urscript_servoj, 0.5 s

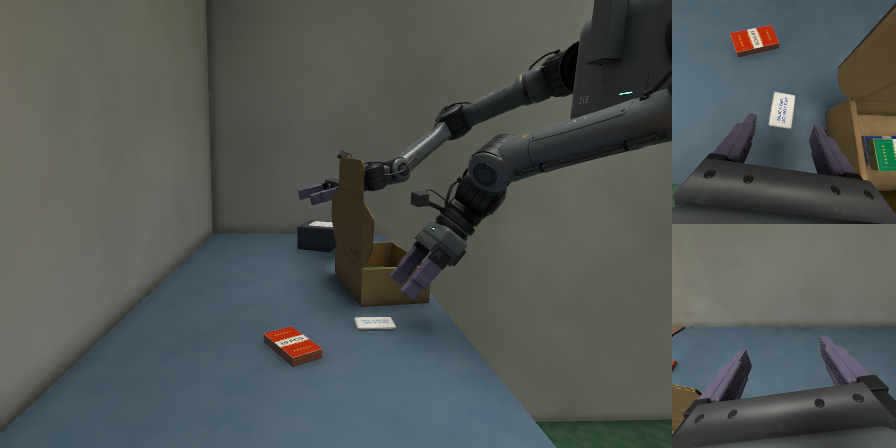R joints 61 48 -98 78 20 -11 -100, 723 -261 182, 92 31 -25, 32 -95 0, 94. L joints 57 44 -88 103 -38 -54 -58, 547 183 82, 61 2 -79, 3 -100 0, 73. Torso joints 487. Base. Camera 723 914 325, -6 -98 -18, -100 6 3
servoj([1.0683, 0.8384, -1.7033, 1.3627, 0.3573, -0.2001, -1.7535]) # right
rq_move(0) # right
servoj([1.0020, 0.7681, -1.5327, 1.7933, -0.6631, -0.9457, -1.0161]) # left
rq_move(57) # left
set_torso([0.487])
set_base([0.000, 0.000, 0.0000])

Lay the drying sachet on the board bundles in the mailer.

servoj([0.9999, 0.7118, -1.5811, 1.6454, -0.5377, -0.8754, -1.1131]) # left
